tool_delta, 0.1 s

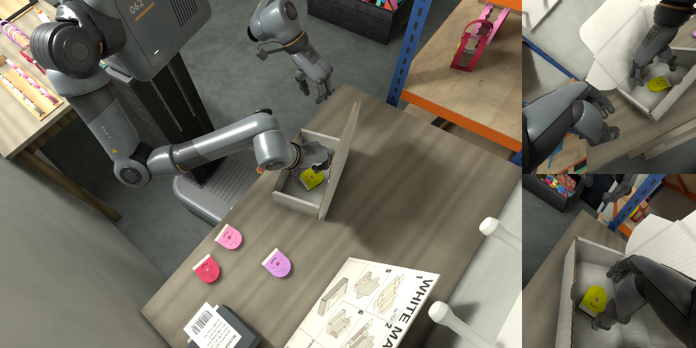R 20 806 441, 3 100 -6, 85 1 53, 81, tips 16 -2 124, 28 95 125, 6 95 125, -13 40 66. L 41 715 625, 0 100 -1, -79 1 62, 25, tips 17 -26 123, 25 -68 124, 6 -67 125, -13 -40 67. Base. Camera 869, -13 87 47, 99 15 0

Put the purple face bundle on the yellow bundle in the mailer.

R490485457500500500501t500500500i500500500m500500500r500500500 L500500500500500500499t500500500i500500500m500501499r500500500 B500500500
